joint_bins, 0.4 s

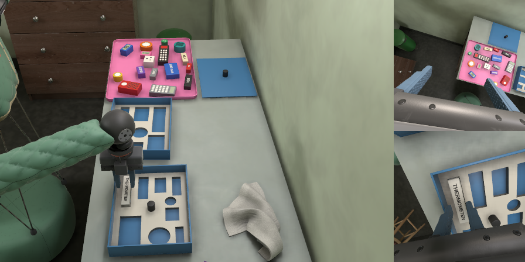R joints 123 88 -121 115 -88 91 -58, 589 -590 59, 0 0 -100, 100 -8 0, 29. L joints 137 69 -92 117 105 -102 50, 583 383 479, 43 0 -90, 0 -100 0, 110. Torso joints 547. Base. Camera 659 -1447 966, 12 75 -65, 99 -14 2

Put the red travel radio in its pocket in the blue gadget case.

124 115 137 141 136 128 123 139 128 128 128 128 128 128 128 255 128 128 128 128
